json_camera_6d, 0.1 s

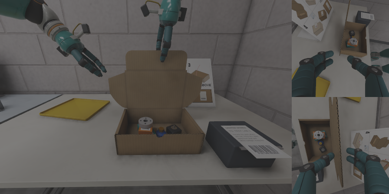R 56 -146 376, -10 82 56, 0 -56 83, 29, tips 0 -24 145, 12 23 146, -12 23 146. L -169 -91 387, 64 69 33, 14 32 -94, 34, tips 0 26 145, 12 -25 146, -12 -26 147. Base. Camera 275, 0 -94 -35
{"right": {"position": [0.056, -0.146, 0.376], "rotation": [-0.995, -0.082, -0.055, 0.001, -0.563, 0.827], "gripper": 0.029, "thumb": [0.000, -0.024, 0.145], "index": [0.012, 0.023, 0.146], "middle": [-0.012, 0.023, 0.146]}, "left": {"position": [-0.169, -0.091, 0.387], "rotation": [0.752, -0.651, -0.108, 0.141, 0.319, -0.937], "gripper": 0.034, "thumb": [0.000, 0.026, 0.145], "index": [0.012, -0.025, 0.146], "middle": [-0.012, -0.026, 0.147]}, "base": [0.000, 0.000, 0.000]}

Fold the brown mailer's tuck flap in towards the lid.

{"right": {"position": [0.056, -0.146, 0.376], "rotation": [-0.995, -0.082, -0.055, 0.001, -0.563, 0.827], "gripper": 0.023, "thumb": [0.000, -0.020, 0.145], "index": [0.012, 0.019, 0.146], "middle": [-0.012, 0.019, 0.146]}, "left": {"position": [-0.168, -0.091, 0.387], "rotation": [0.752, -0.651, -0.109, 0.141, 0.319, -0.937], "gripper": 0.034, "thumb": [0.000, 0.026, 0.145], "index": [0.012, -0.025, 0.146], "middle": [-0.012, -0.025, 0.146]}, "base": [0.000, 0.000, 0.000]}
